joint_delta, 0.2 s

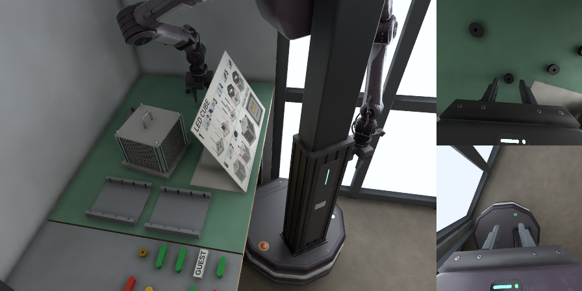R joints -2 15 -128 26 11 -15 -146, -40 -259 591, 0 0 -100, -100 0 0, 40. L joints 40 55 -85 95 -53 -29 95, 341 262 861, 0 0 -100, -41 -91 0, 44. Torso joints 940. Base. Camera -733 555 1724, 66 -21 -72, -38 -92 -8

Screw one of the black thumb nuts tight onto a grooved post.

L490487495473521503482500 B500500500
